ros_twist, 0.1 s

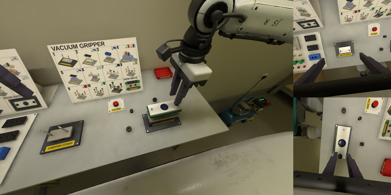R 353 -188 988, 1 1 -100, 100 -1 1, 34. L 400 331 1083, 0 0 -100, 0 -100 0, 128. Base. Head -14 51. Camera 143 -19 1286, 61 -15 -78, -24 -97 0

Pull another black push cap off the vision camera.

right_twist: {linear: {x: -0.019, y: -0.037, z: -0.084}, angular: {x: 0.00, y: 0.00, z: 0.00}}
right_gripper: {position: 0.034}
left_twist: {linear: {x: 0.000, y: 0.000, z: 0.000}, angular: {x: 0.00, y: 0.00, z: 0.00}}
left_gripper: {position: 0.128}
cmd_vel: {linear: {x: 0.000, y: 0.000}, angular: {z: 0.00}}
head: {pan: 0.00, tilt: 0.00}
